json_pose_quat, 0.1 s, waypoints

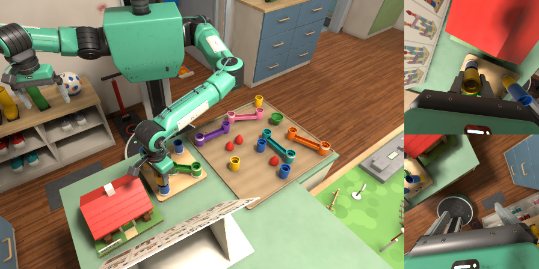R 451 -353 1071, 0 0 -100, 0 -100 0, 110. L 691 -33 863, 0 0 -100, -84 -54 0, 37. Base. Camera 1192 1 1561, -68 15 -71, 23 97 -1
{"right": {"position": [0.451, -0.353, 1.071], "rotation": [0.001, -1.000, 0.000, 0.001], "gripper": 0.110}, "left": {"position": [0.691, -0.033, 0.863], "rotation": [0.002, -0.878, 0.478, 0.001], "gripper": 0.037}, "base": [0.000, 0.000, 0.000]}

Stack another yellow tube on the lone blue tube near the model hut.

{"right": {"position": [0.451, -0.352, 1.071], "rotation": [0.000, -1.000, 0.000, 0.001]}, "left": {"position": [0.691, -0.033, 0.853], "rotation": [0.001, -0.882, 0.472, 0.000], "gripper": 0.026}, "base": [0.000, 0.000, -0.001]}
